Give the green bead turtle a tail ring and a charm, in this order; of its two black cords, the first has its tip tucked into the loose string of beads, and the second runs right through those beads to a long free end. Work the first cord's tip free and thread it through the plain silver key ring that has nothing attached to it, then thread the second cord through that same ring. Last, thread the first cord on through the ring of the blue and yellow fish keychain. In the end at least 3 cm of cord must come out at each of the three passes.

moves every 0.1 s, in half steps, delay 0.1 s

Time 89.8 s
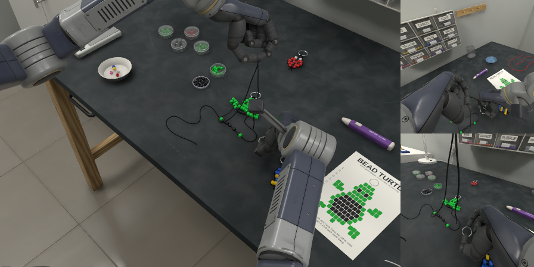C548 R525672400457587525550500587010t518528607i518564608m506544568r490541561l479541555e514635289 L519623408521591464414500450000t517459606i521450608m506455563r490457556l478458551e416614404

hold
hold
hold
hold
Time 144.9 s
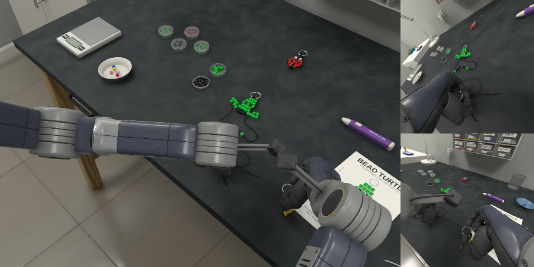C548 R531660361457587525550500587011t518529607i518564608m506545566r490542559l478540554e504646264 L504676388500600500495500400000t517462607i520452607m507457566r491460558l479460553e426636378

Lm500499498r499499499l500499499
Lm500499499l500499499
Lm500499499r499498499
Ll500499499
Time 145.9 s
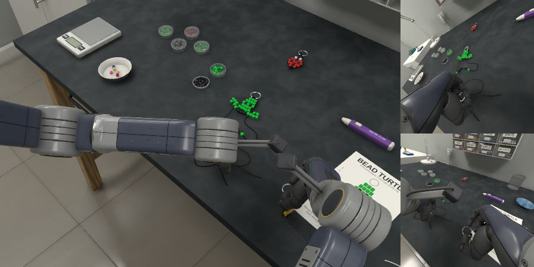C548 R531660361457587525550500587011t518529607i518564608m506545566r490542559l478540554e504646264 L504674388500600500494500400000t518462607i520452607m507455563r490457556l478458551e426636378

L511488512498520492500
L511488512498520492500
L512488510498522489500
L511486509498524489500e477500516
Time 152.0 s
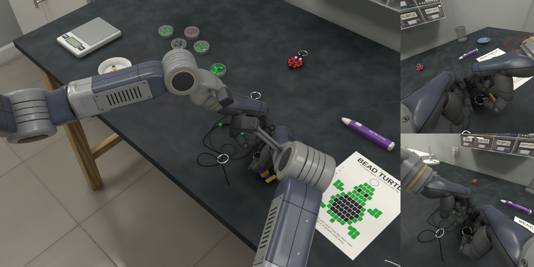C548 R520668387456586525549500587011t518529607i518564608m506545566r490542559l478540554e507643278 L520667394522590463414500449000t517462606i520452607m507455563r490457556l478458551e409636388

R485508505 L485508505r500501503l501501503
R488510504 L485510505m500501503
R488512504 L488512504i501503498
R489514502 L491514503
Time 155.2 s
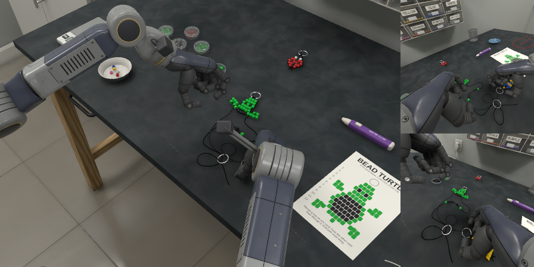C548 R514673389464591521549500587020t516522606i517571608m506543572r490541562l479539557e506644279 L494653413522590463414500449017t517476606i517430608m506456574r490460566l479461559e392635391

R512452482r500500502
R521450471m500500501
R528448461r500499501
R531448453r500499501e519490479
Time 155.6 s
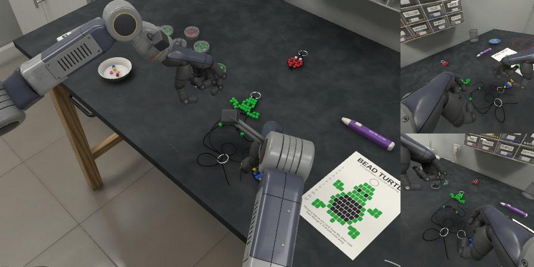C548 R518662384464591521550499587020t516522606i517571608m506543574r490541565l478539559e509642277 L493652413522590463414500449017t517476606i517430608m506456574r490460566l479461559e392635392

R533448453
R530450458r500500501
R518470473r500500501
R505490489
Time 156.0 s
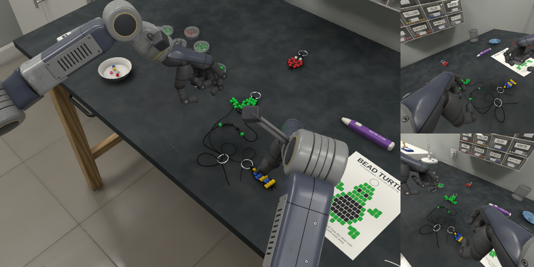C548 R525651375464591521550499587020t516522606i517571608m506543574r490541566l478539559e512641274 L493652413522590463414500449017t517476606i517430608m506456574r490460566l479461559e392635392

hold
L498498499
hold
hold
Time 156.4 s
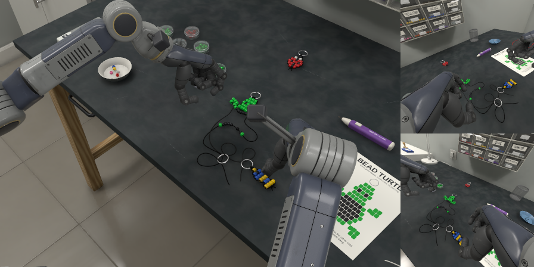C548 R525651374464591521549500587020t516522606i517571608m506543574r490540566l478539559e512641273 L493652413522590463414500449017t517476606i517430608m506456574r490460566l479461559e392635392

hold
hold
hold
hold
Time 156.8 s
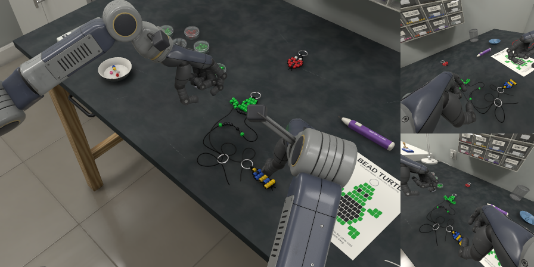C548 R525651374464591521549500587020t516522606i517571608m506543574r490540566l478539559e512641274 L493652413522590463414500449017t517476606i517430608m506456574r490460566l479461559e392635392

hold
hold
hold
hold
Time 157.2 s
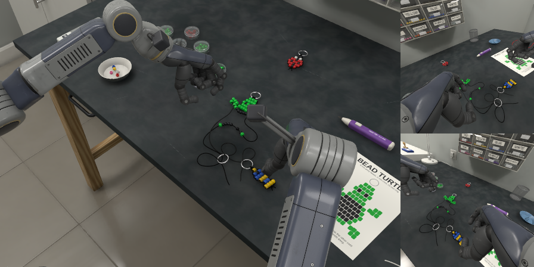C548 R525651374464591521549500587020t516522606i517571608m506543574r490540566l478539559e512641274 L493652413522590463414500449017t517476606i517430608m506456574r490460566l479461559e392635392

done
